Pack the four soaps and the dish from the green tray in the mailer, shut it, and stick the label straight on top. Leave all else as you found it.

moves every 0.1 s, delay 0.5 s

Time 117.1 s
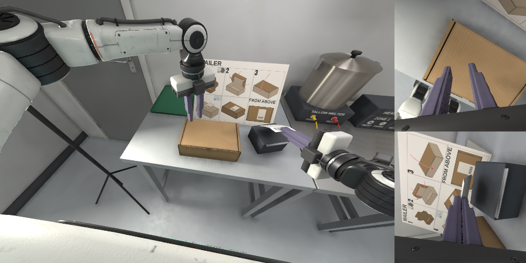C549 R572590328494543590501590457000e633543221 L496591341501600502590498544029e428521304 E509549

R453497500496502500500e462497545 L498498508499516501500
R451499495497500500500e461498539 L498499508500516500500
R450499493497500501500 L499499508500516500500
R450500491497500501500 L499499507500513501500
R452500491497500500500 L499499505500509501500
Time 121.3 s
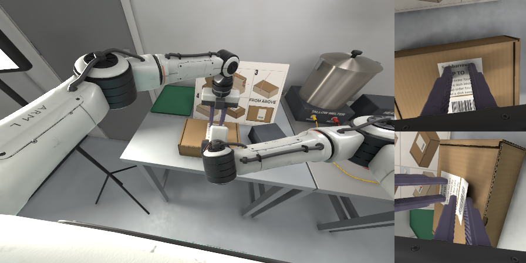C549 R516605327510564576491577437014e583553282 L519609345500600500599500487029e456534304 E509549

R538480492492500501500 L499495495
R545477497492500501500e549478472 L498492486
R548477501492500501500e546476467 L497493477
R547480505491500501500 L496500477
R547482511491500501500 L497506488
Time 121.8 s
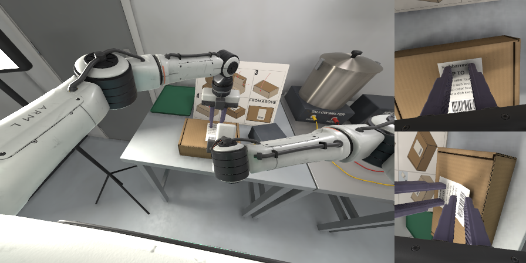C549 R522601322509570571490572431014e593549279 L519609345500600501599500487029e456534304 E509549

R548483515491500501500 L499509496
R548484515491500501500 L500509499
R542485513492501500500 L500506500
R532489509494501500500
R519494506497500500500 L500501498
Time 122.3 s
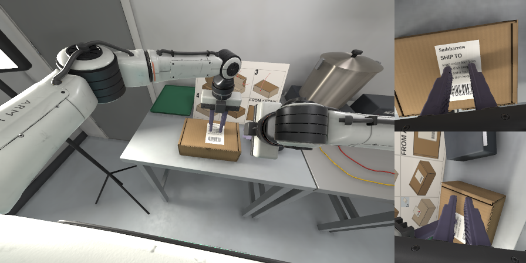C549 R547589322507581559489559420014e616538261 L517607336500600501599500487029e449531305 E509549

R508498503499500500500 L499494494
R502500501 L498491486
L497493477e488489500
L497500478
L498506487
